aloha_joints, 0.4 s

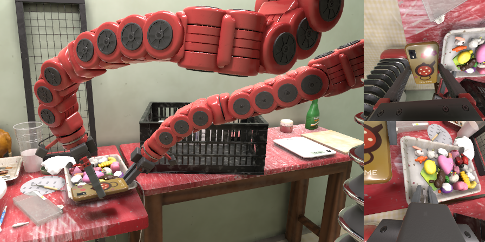R joints -54 22 -3 2 -7 -11 -22, 505 448 27, 36 53 -77, 93 -19 31, 16. L joints 101 32 -30 -7 21 -27 -134, 396 534 85, 0 -33 -94, 100 7 -2, 72. Torso joints 659. Camera -387 586 484, 90 -34 -27, -35 -94 1
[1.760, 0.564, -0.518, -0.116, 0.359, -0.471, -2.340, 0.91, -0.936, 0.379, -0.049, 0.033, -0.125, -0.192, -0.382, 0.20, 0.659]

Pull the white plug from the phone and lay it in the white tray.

[1.759, 0.564, -0.517, -0.115, 0.359, -0.472, -2.340, 0.78, -0.811, 0.318, -0.140, 0.156, -0.222, -0.300, -0.407, 0.20, 0.659]
